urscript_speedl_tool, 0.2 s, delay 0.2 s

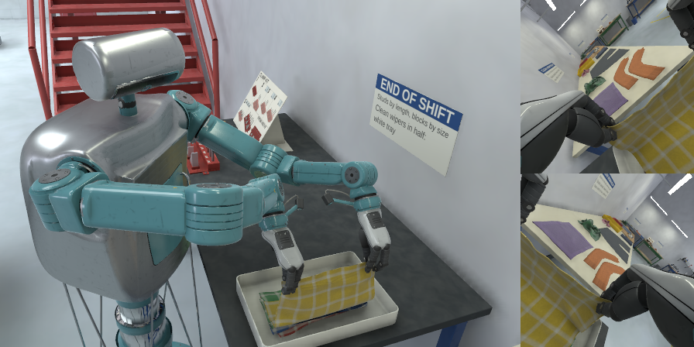R 79 668 674, 3 100 -8, 34 -8 -94, 0, tips 16 39 125, 22 50 126, 3 47 125. L 279 668 745, 3 100 -8, -34 9 94, 0, tips 14 -41 124, 23 -48 125, 4 -48 126. Base. Camera 834, 1 49 87, 100 -2 0

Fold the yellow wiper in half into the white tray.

speedl(in_tool([0.001, 0.033, 0.049, 0.00, 0.00, 0.00]), a=5) # right
rq_move(255) # right
set_thumb([0.000, 0.000, 0.000]) # right
set_index([0.000, 0.000, 0.000]) # right
set_middle([0.000, 0.000, 0.000]) # right
speedl(in_tool([0.002, -0.034, 0.050, 0.00, 0.00, 0.00]), a=5) # left
rq_move(254) # left
set_thumb([0.000, 0.000, 0.000]) # left
set_index([0.000, 0.000, 0.000]) # left
set_middle([0.000, 0.000, 0.000]) # left
set_base([0.000, 0.000, 0.00])
